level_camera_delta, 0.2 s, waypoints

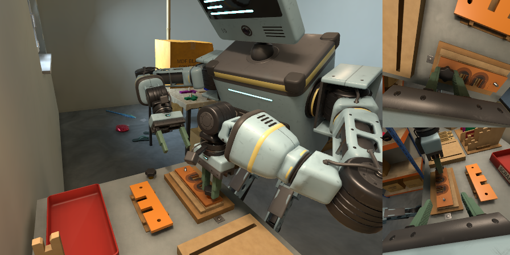R -35 341 655, 39 60 -70, -87 -2 -50, 70. L 67 390 502, 0 100 0, -56 0 83, 30. Base. Camera 453, 1 38 92, 100 -4 0

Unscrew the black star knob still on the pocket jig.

R499500499500499501500 L500499499500396501490 B500500500
